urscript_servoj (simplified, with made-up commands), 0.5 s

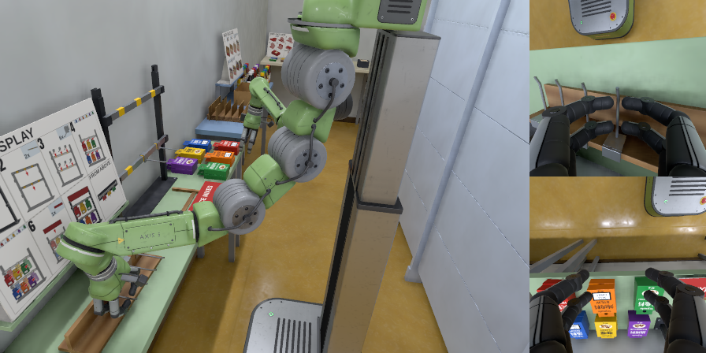R joints 52 -32 66 76 55 -129 -93, 330 -459 120, 17 0 -99, 0 100 0, 79, tips 18 -48 147, 18 47 147, -18 47 147, -18 -47 147. L joints 31 9 28 55 63 -128 -75, 482 352 29, 0 -34 -94, 3 94 -34, 9, tips 18 12 131, 18 -13 130, -18 -13 131, -18 13 130. Torso joints 739. Base. Camera 97 903 698, 10 -88 -47, -99 -14 6
right: servoj([0.9053, -0.5642, 1.1461, 1.3247, 0.9517, -2.2582, -1.6283])
right: rq_move(96)
right: set_thumb([0.018, -0.048, 0.147])
right: set_index([0.018, 0.047, 0.147])
right: set_middle([-0.018, 0.047, 0.147])
right: set_ring([-0.018, -0.047, 0.147])
left: servoj([0.5408, 0.1657, 0.4944, 0.9572, 1.1077, -2.2377, -1.3051])
left: rq_move(237)
left: set_thumb([0.018, 0.012, 0.131])
left: set_index([0.018, -0.013, 0.130])
left: set_middle([-0.018, -0.013, 0.131])
left: set_ring([-0.018, 0.013, 0.130])
set_torso([0.739])
set_base([0.000, 0.000, 0.0000])

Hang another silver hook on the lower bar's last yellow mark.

right: set_thumb([0.018, -0.048, 0.146])
right: set_index([0.018, 0.048, 0.146])
right: set_middle([-0.018, 0.048, 0.146])
right: set_ring([-0.018, -0.047, 0.146])
left: rq_move(255)
left: set_thumb([0.018, 0.005, 0.131])
left: set_index([0.018, -0.005, 0.130])
left: set_middle([-0.018, -0.006, 0.130])
left: set_ring([-0.018, 0.007, 0.131])
